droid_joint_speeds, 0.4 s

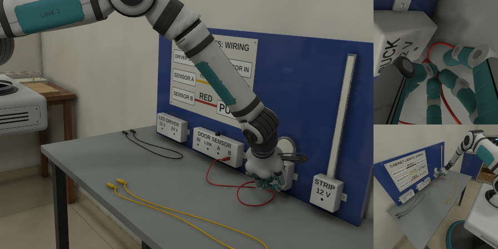R joints 38 64 75 -121 -38 -66, 695 -330 861, 55 24 -80, -81 40 -44, 6, tips 0 -10 144, 27 -9 146, 9 6 145, -9 8 144, -27 -9 147. Torso joints 752. Base. Camera -113 -912 1301, 62 73 -29, 77 -64 5

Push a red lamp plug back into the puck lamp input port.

[-0.03, 0.06, -0.13, -0.14, -0.04, 0.15, 1.00, 0.000, 0.000, 0.000, 0.000, 0.000, 0.000, 0.000, 0.000, 0.000, 0.000, 0.000, 0.000, 0.000, 0.000, 0.000, 0.000, 0.000, 0.000, 0.000]
